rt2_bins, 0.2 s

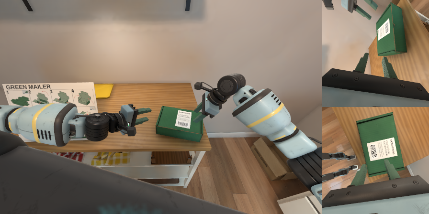R 520 -39 158, 5 39 -92, 100 2 6, 51. L 441 179 182, 77 -51 -39, -32 22 -92, 40. Base. Head 15 44. Camera 95 21 593, 69 19 -70, 26 -97 0

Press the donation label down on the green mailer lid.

0 118 101 144 128 132 128 111 128 128 128 128 128 128 162 128 128 128 128 128
